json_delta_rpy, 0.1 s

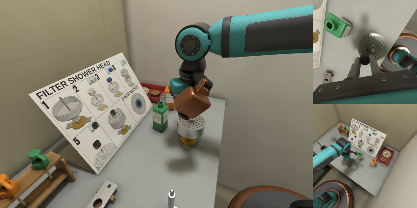R 541 10 149, 0 1 -100, -75 -66 -1, 26. Camera 430 411 458, 41 -73 -56, -88 -48 -1

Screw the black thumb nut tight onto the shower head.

{"arm": {"position": {"x": -3.3, "y": -7.0, "z": -1.6}, "rotation": {"roll": 0.0, "pitch": 0.0, "yaw": 2.6}, "grip": 0.00}}
